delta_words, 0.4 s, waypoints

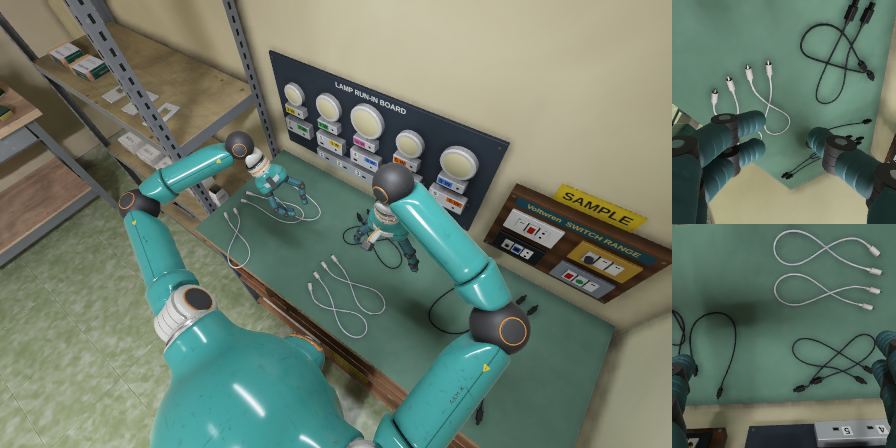R 66 689 381, 0 100 0, -79 0 61, 126, tips 0 -75 146, 12 74 147, -12 74 147. L -172 783 589, 49 85 -21, 81 -35 47, 30, tips 0 26 146, 12 -21 147, -12 -21 147. Base. Camera 1024, -6 83 55, 100 7 0

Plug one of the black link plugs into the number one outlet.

R left 1 down 1 tipaway 0 L right 60 down 30 tipnear 8 ccw 16 tipright 2 close 8t500496499i500500500m500500500 B500500500
